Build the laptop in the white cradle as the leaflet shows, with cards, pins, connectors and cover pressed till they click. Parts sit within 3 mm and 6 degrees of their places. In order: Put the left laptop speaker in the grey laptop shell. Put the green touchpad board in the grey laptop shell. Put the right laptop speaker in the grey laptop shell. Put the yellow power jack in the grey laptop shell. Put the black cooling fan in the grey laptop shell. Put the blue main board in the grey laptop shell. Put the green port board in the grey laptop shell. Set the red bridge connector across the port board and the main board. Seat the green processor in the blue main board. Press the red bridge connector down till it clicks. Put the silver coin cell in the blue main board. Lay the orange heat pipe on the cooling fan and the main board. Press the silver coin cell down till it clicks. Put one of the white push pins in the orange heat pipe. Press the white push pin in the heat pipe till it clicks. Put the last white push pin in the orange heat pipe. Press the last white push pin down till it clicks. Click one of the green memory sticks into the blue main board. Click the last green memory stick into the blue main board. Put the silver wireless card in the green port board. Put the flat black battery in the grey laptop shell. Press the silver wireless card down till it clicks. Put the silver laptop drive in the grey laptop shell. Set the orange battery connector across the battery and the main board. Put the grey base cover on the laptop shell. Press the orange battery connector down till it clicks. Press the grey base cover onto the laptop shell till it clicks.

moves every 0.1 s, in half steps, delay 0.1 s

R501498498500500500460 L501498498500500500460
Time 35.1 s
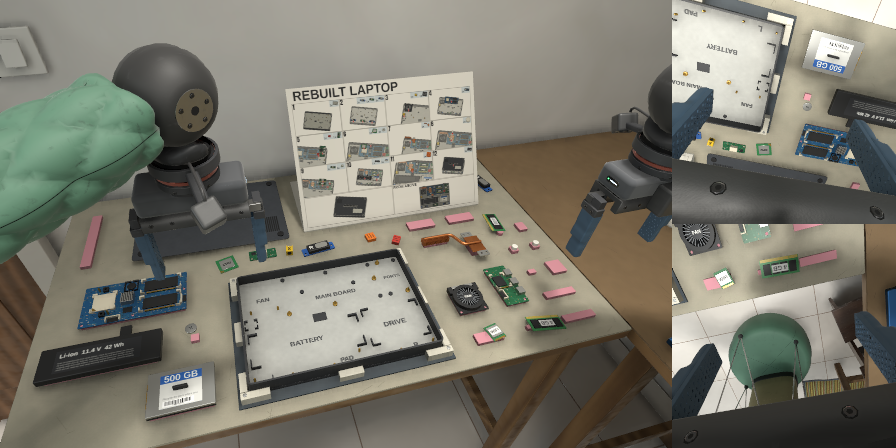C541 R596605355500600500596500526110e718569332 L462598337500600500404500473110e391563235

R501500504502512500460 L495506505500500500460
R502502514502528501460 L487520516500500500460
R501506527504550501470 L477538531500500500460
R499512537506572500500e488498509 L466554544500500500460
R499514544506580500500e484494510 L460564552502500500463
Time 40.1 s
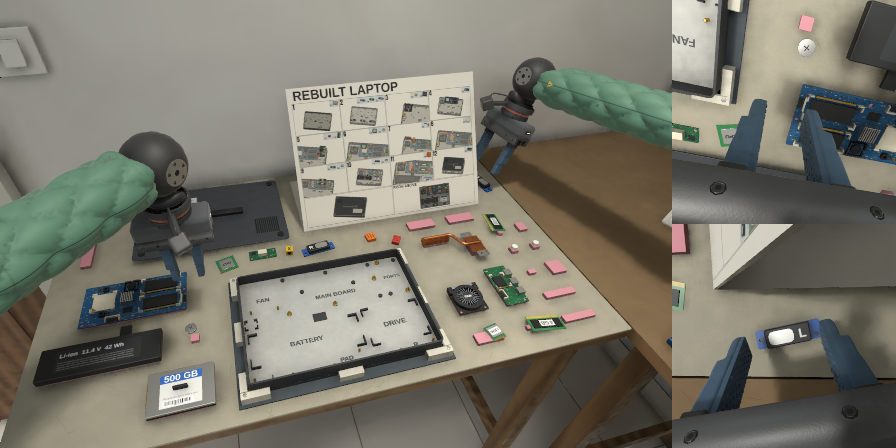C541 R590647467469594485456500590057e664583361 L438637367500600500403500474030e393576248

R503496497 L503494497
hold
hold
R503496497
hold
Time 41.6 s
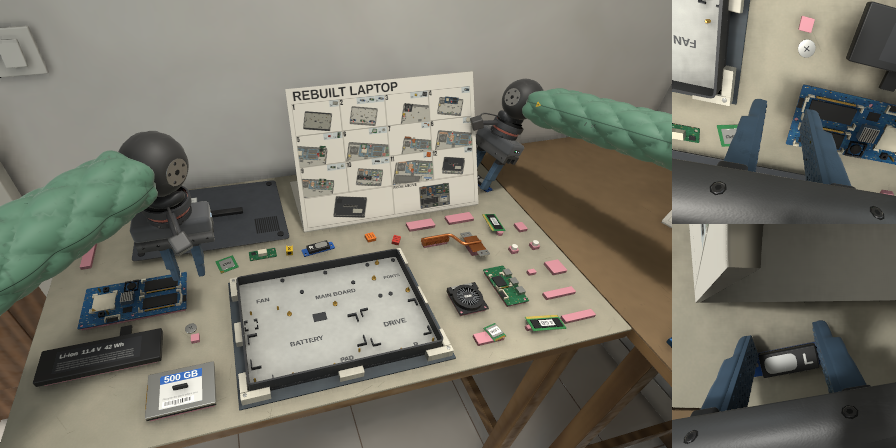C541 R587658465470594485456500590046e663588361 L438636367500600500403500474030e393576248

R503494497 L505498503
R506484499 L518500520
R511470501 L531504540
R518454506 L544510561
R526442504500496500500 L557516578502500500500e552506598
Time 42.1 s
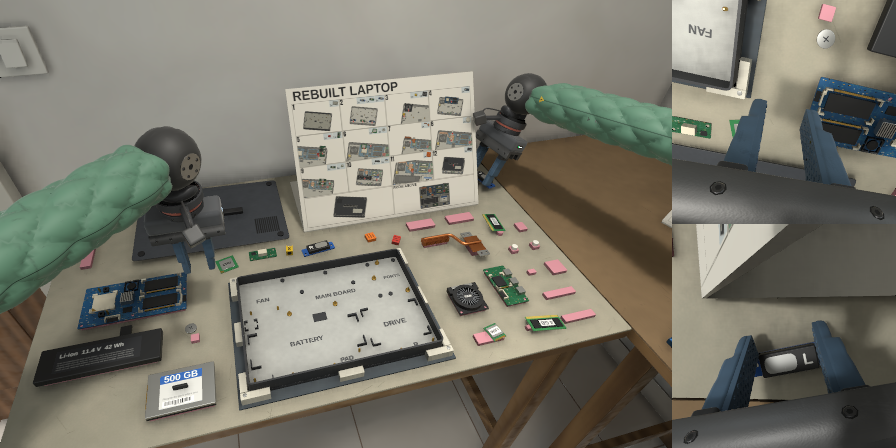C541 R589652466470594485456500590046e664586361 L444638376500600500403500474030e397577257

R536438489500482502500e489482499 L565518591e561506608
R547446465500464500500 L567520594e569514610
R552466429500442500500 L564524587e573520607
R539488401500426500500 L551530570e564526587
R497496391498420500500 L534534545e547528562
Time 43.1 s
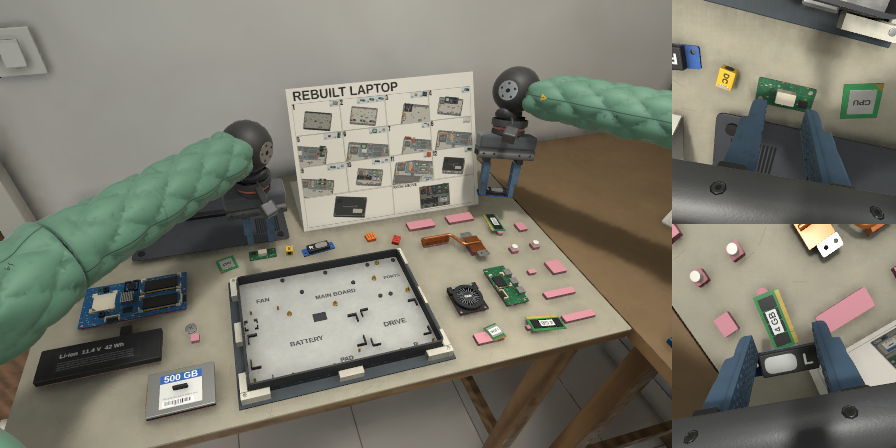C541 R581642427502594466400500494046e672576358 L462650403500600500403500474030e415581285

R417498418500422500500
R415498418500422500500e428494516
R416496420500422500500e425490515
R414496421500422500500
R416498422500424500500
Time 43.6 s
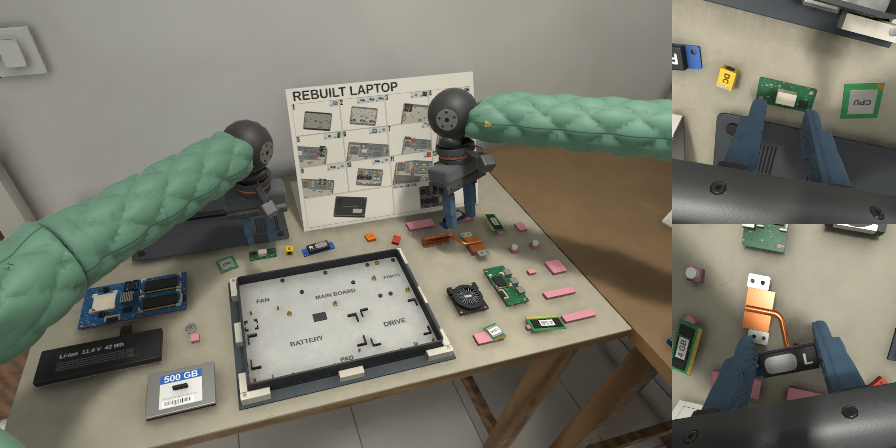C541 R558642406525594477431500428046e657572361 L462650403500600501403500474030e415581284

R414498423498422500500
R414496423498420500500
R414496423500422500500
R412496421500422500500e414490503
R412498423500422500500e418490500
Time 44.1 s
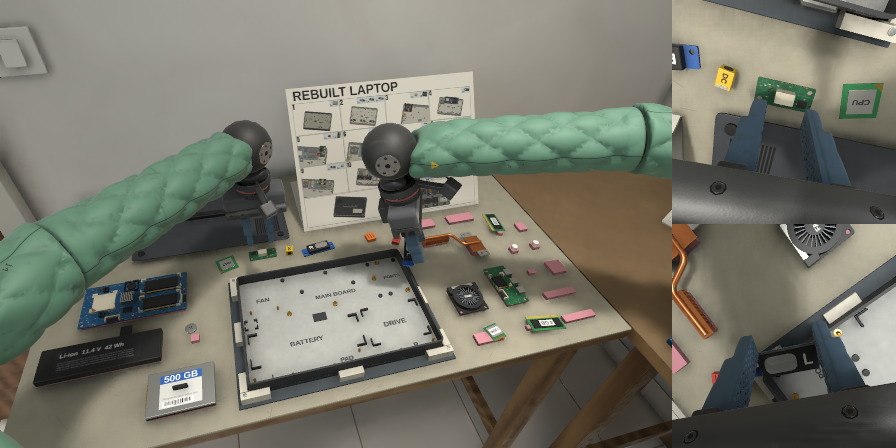C541 R534642385535594500499500400046e638569362 L462651403500600501403500474030e415581284

R410496424500422502500
R410498424499422502500
R408498422498420500500
R408498422500422500500
R405496421500422502500
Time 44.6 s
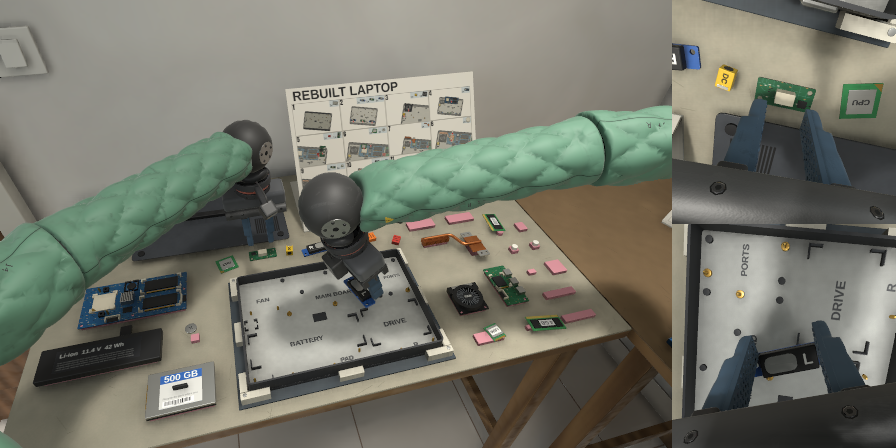C541 R508642364526594523568500427046e618566361 L462650403500600501403500474030e415581285

R408496422500422502500
R405498419500420500500
R407500420500422500500e429508487
R413504427498422500500e439512489
R426508438499426502500
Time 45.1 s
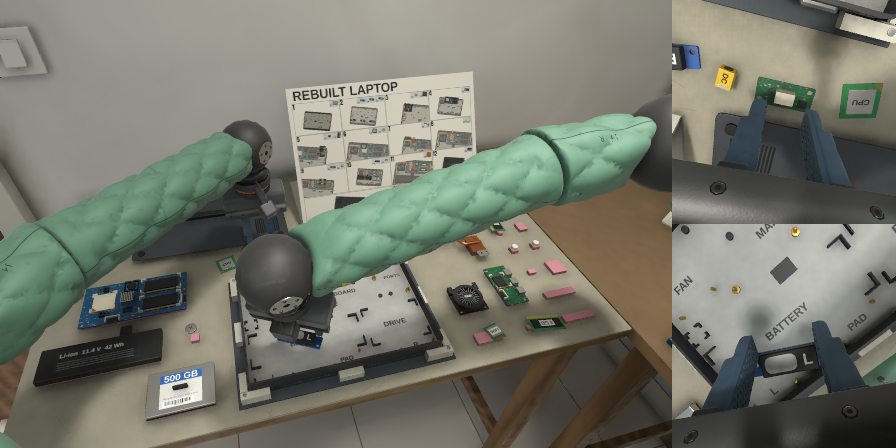C541 R483643343503594534600499492046e600565357 L462650403500600501403500474030e415581285

R452520459500440502500
R476526477500458502500
R491516490500478500500
hold
hold
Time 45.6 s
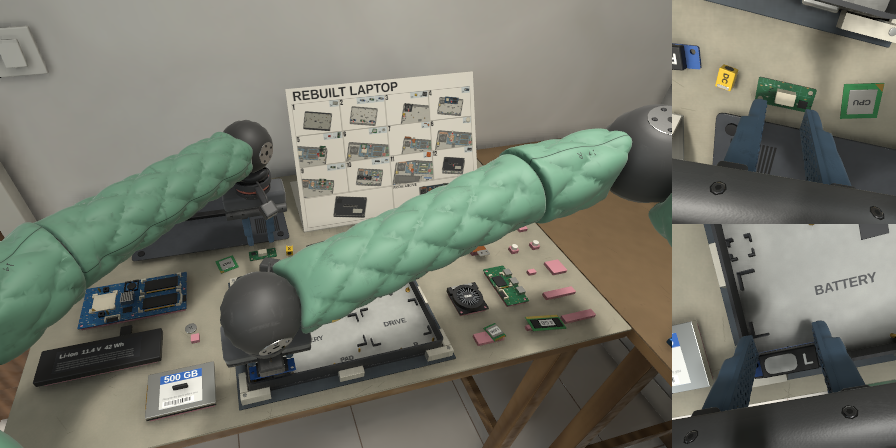C541 R475648336491594533597500526046e597569357 L462651403500600501403500474030e415581285

hold
hold
hold
R504496501
hold
hold
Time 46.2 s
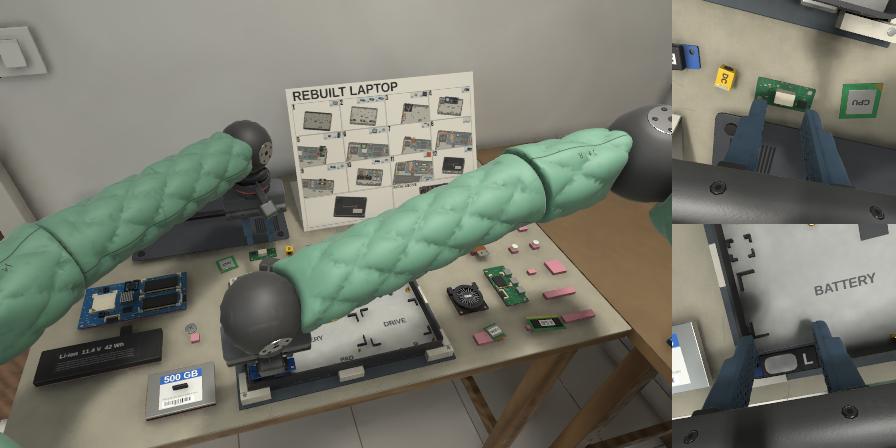C541 R475648337491594533597500526046e597569357 L462651403500600501403500474030e415581285

L503500497
R500506500 L503516497
R500514500 L501530498
R500520500 L501532498
R502520500500500502500 L501526498
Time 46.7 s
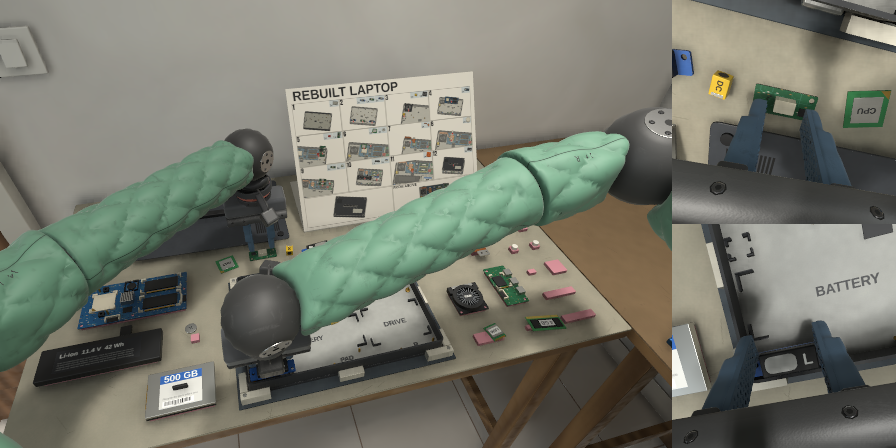C541 R475651337492594533597500526046e596570357 L462656402500600501403500474030e415584285

R504514499 L503514497
R504506499 L503504497
R501504498 L502498500
R501504498
R502502500
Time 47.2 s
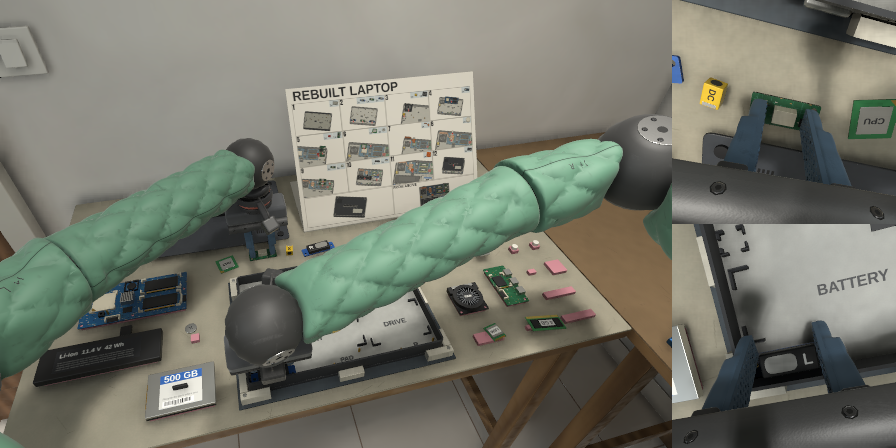C541 R475654337491594534597500526046e596572357 L462659402500600501403500474030e415585285

hold
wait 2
R501498498500500500510 L503496497500500500480
R501498498500500500504
hold
L502496500
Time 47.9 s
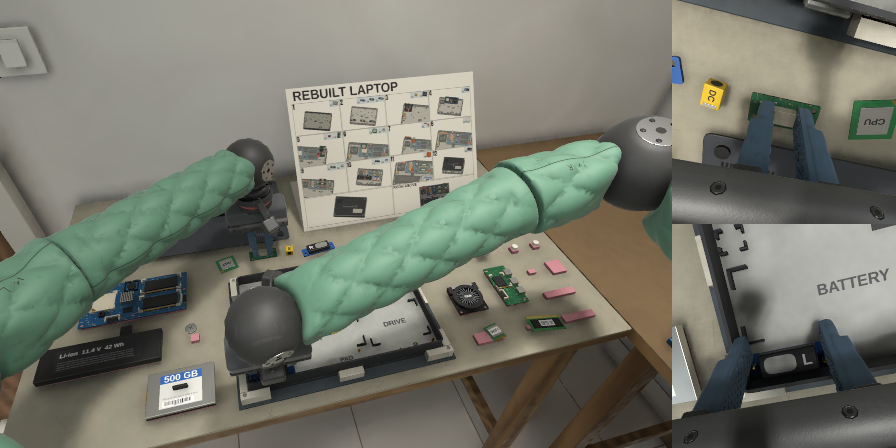C541 R475654337491594533597500526050e596572357 L462659402500600501403501474017e415585285

hold
hold
R502486500
R502464500
R517450510498498500500
R540448529496498499500
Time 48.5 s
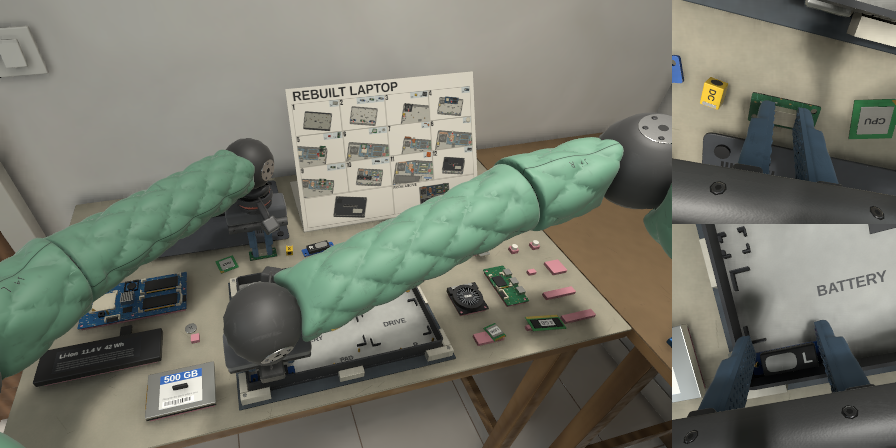C541 R475650337491594533597500526050e599569357 L462659402500600501403501474017e415585285

R564460550493498498507
R579474560491496498500
R585484565489496499500
R587488566489496497500
R590488570488496495500 L500486498
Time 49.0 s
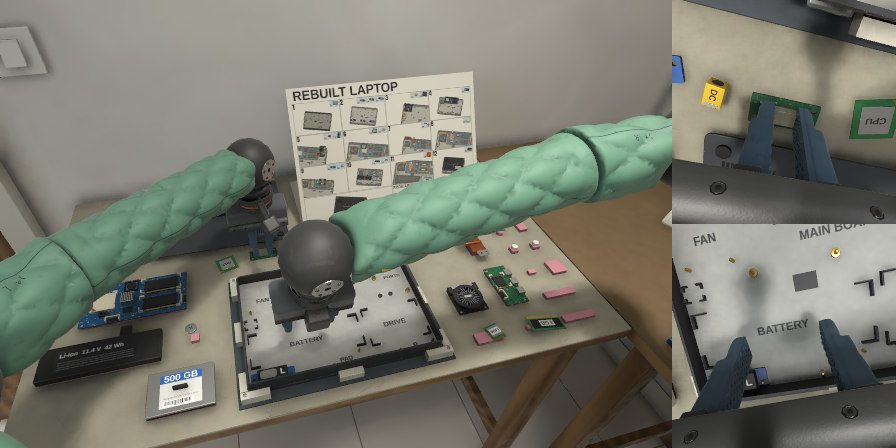C541 R494642353491596526596501529057e624569362 L462659402500600501403500474017e415585285

R590488568489496497500e588514504 L501466498e509490510
R587488565489496497500 L509444487
R587488566491496496500 L521430470
R585488567491496496500 L535438450
R588488568488496495500 L548458430e487484483
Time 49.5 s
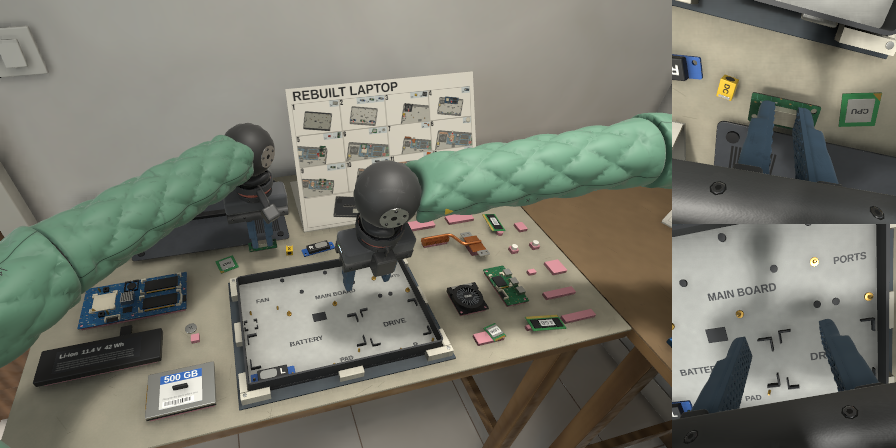C541 R518640372494599515594501533057e649571362 L465647398500600501403501474017e412579281

R587490566488496495500 L557478417498500500500e484490477
R588490568491496496500 L564490409e484498479
R582490564491496496500 L564496409e487500483
R577488559491496496500 L562498412e487500483
R564490548491496496500 L562500412e491506488
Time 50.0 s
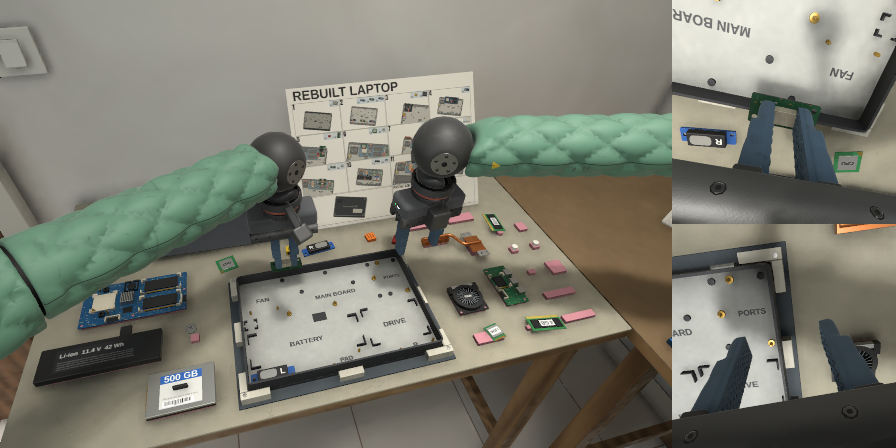C541 R541638390498600505593501537057e667573359 L481643376500600501403500474017e406575272

R548492535493498496500 L564498411e494504491
R531494523495498497500 L563498407e494504491
R512496507 L562498410e497506497
L560502412e500502500
L556508422
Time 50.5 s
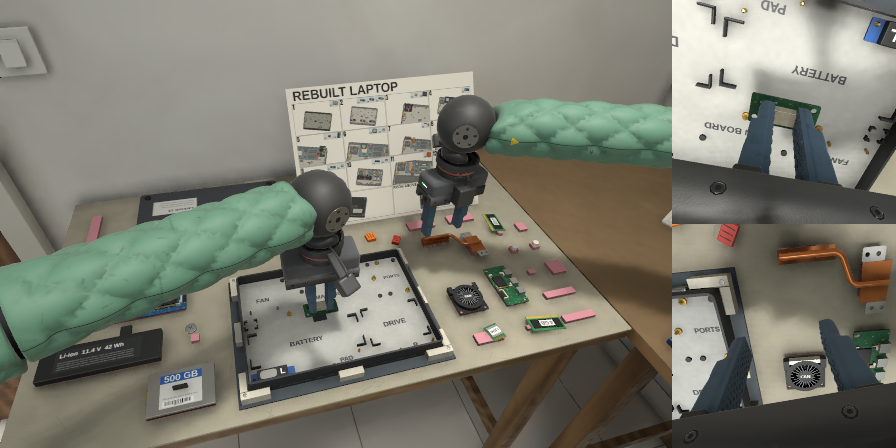C541 R549637397500600500592501539057e670574358 L497643352500600501403500474017e404574268

L543516442
L526526464
L512522482
L504510493
R501496498
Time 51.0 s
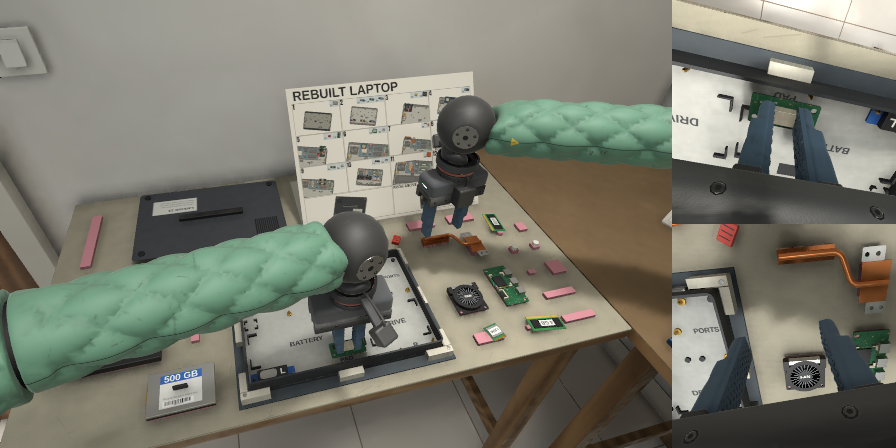C541 R549637397500600500592500539057e670574358 L505649341500600500403500474017e403576268

hold
hold
L502498500
hold
R500498498
L502498500
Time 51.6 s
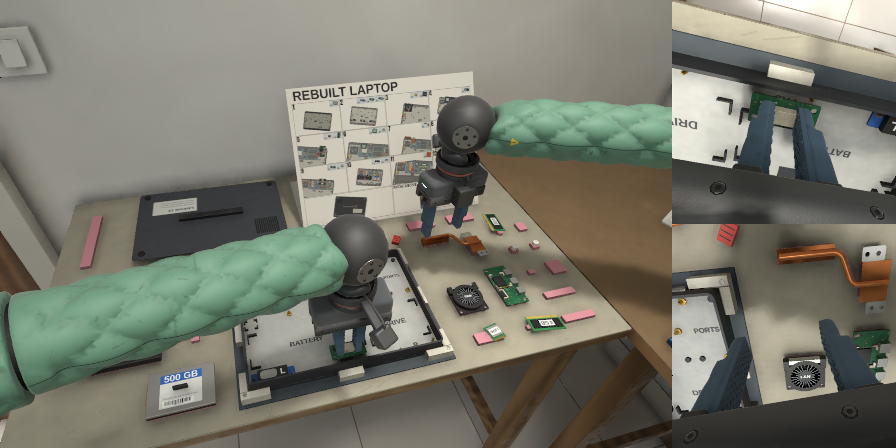C541 R549637397500600500592500539057e670574358 L505649341500600500403500474017e403576268

hold
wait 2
L500506498
L499516496
L499520496
L501518498
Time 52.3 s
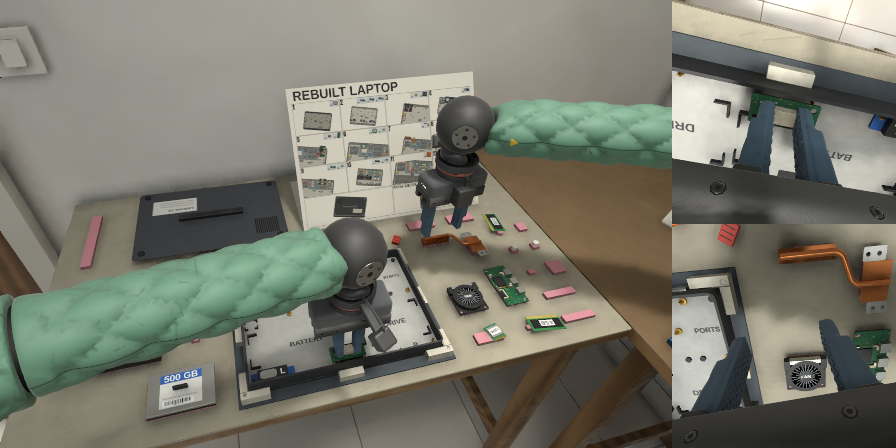C541 R549637397500600500592500539057e670574358 L505652341500600500403500474017e403578268

L502512500
L502508500
L501506498e504502507
L501506498
L502502500
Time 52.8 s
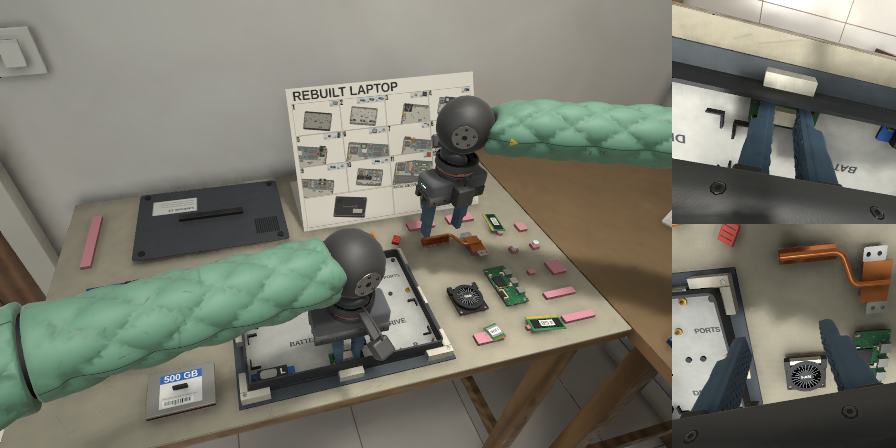C541 R549637397500600500592500539057e670574358 L505655341500600500403500474017e403579269

hold
hold
L501500498500500500510
L501500498500500500505
hold
hold
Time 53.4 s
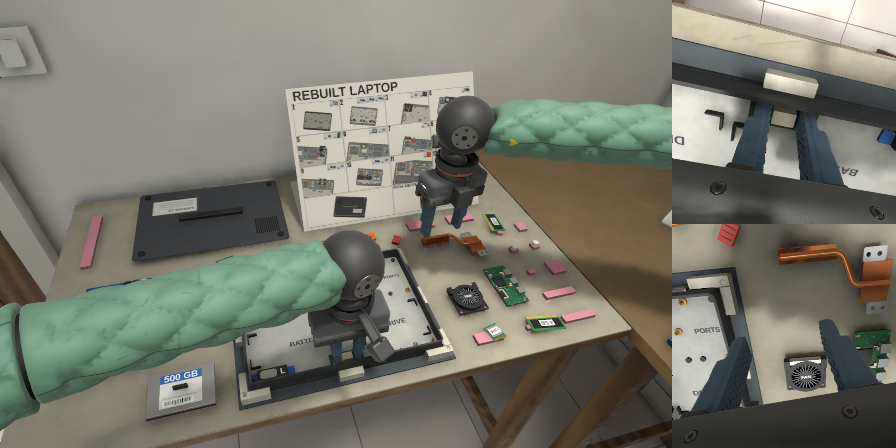C541 R549637397500600500592500539057e670574358 L505656341501600500403501474022e403579268

R492498500 L502488500
R472500503 L501466498
R447504510 L485446506
R427506513e414508520 L458442515500502500500
R409510517 L430452526500504500503
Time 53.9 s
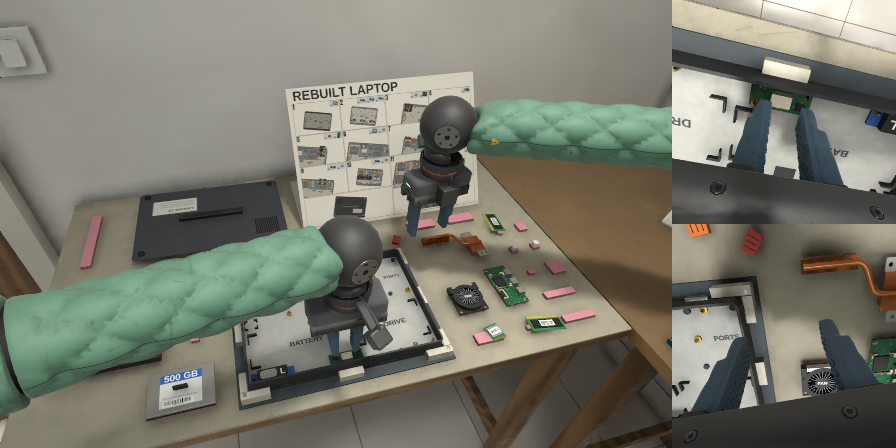C541 R539638399500600499592500539057e659574361 L501647342500600500403500475022e402576265

R400510519 L410466535500506500500
R394512521 L397476541500506500500e480502464
R396512520 L397482541500506502500e484500469
R398512520 L399482542500508502500e488506478
R398510522 L399484542500508502500e489510482
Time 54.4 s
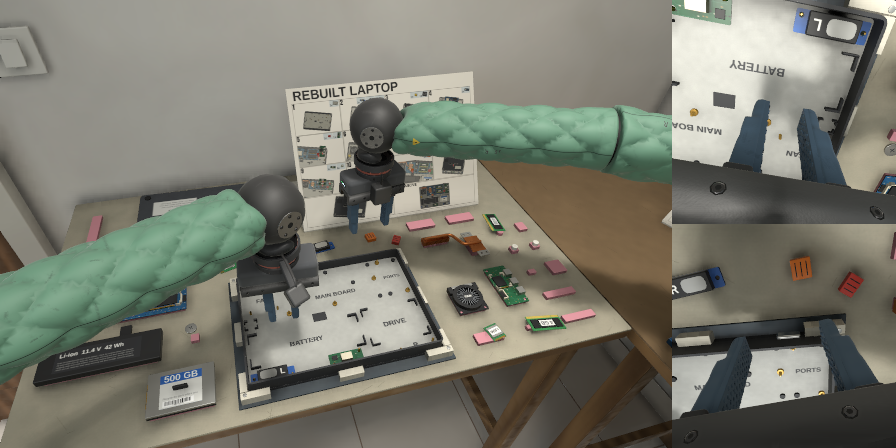C541 R510642405500600499592500539057e630577363 L474641353501600500402501481025e396575254

R402514521 L399484540500506502500e493510487
R412522518 L397484541500506502500e493512489
R437528512 L403484539502508500500e497508495
R467530506 L414484536502508501500
R488524503 L431486530500506502500
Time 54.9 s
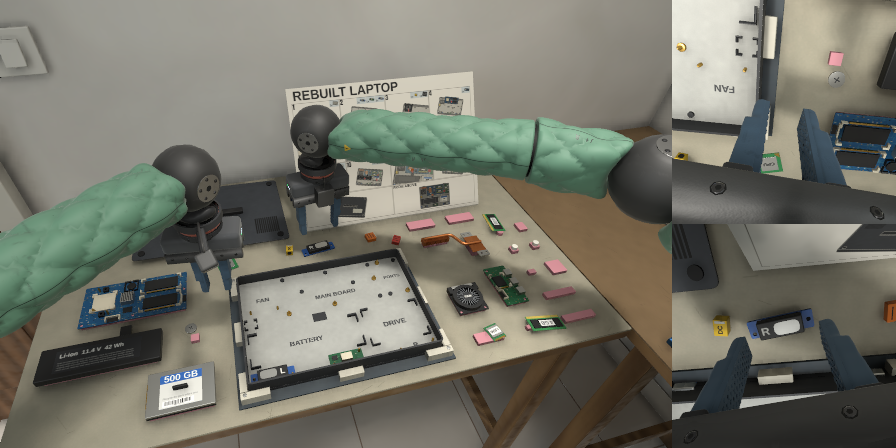C541 R490649409500600499592500539057e608582361 L446638364501600500401501488025e393576249

R500508502502502501500 L450488521
L468492512500502502500
L486494503
hold
R501498498
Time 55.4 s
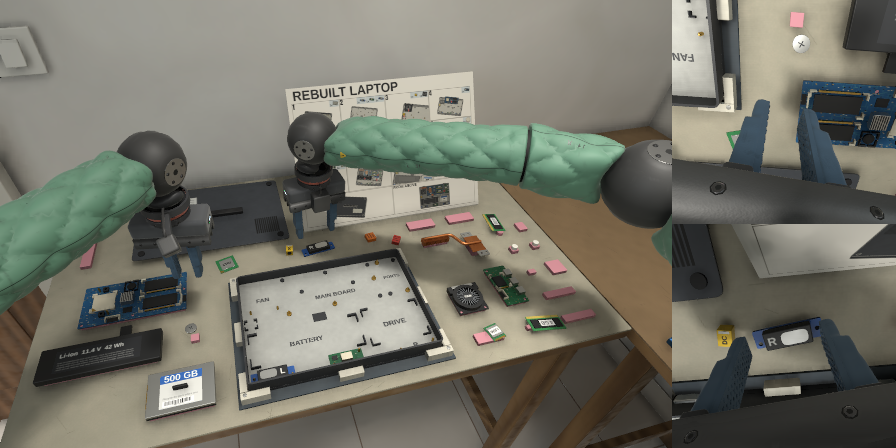C541 R489650410500600500593500538057e607583361 L438636367500600500401500490025e393577248

hold
hold
hold
R504494499
L503496497
R504496499
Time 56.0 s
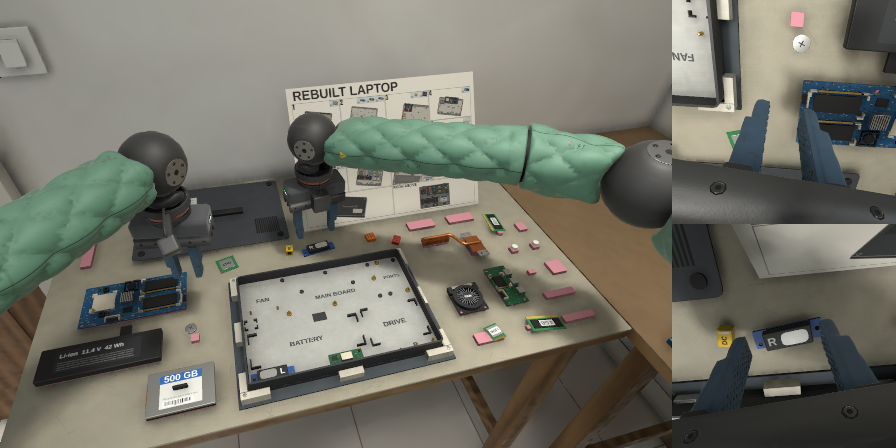C541 R489650410500600500593500538057e607583361 L438636367500600500401500490025e393577248

L504496499
hold
R501500498
R503514497500498500500
R503530497
R503534497
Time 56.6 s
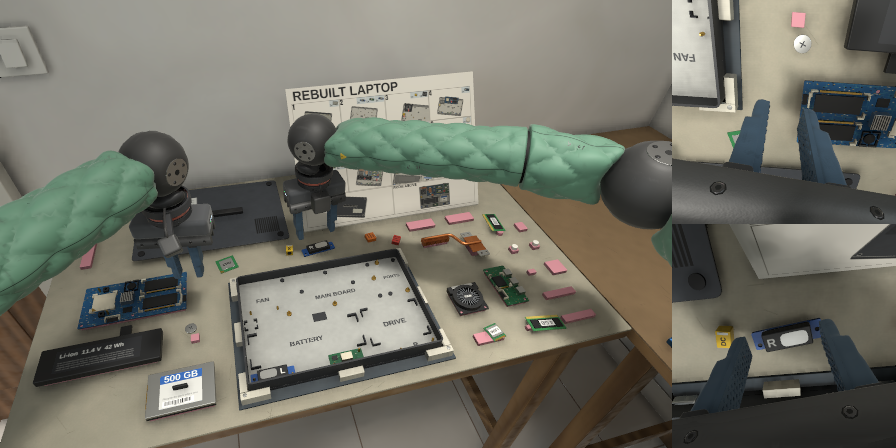C541 R489653410500600500592500539057e607585361 L438636367500600500401500490025e393577249

R501526498
R502514500
R502506500500500500480
hold
hold
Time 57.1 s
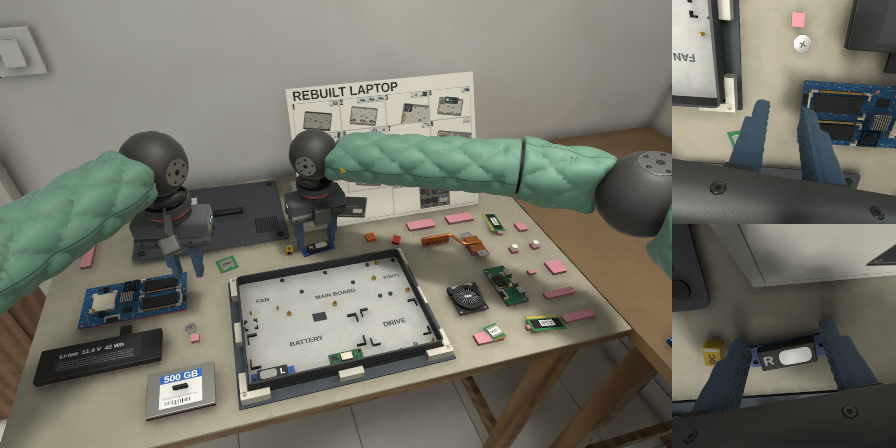C541 R489659410500600500592500539057e607588361 L438636367500600500401500490025e393577249

hold
R503492497
R503472497500502500500
R507450494
R518434475500504500500
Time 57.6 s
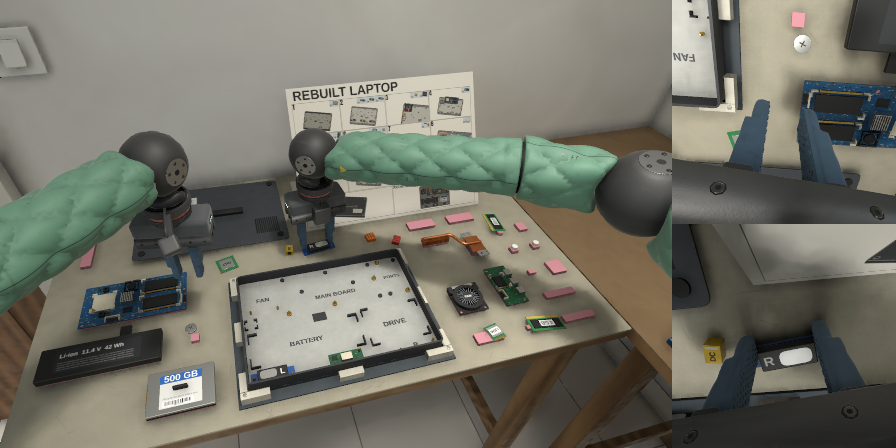C541 R489655410500600500593500538046e608585361 L438636368500600500401500490025e393577249

R536430454500504500500
R554448430500504500500e557472506
R568474410498504500500e572480506
R574488401498506500500
R574496403498506499500
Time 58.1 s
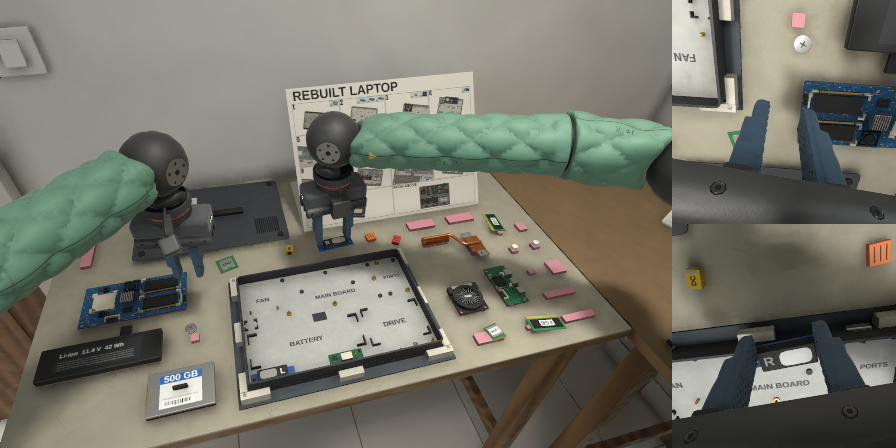C541 R502643393500600501594500534046e628575363 L439636367500600500401500490025e393577249

R574498401498504499500
R575498398498504499500
R575498398498506500500
R573500399498506500500e564498494
R569504406498504500500e552498493
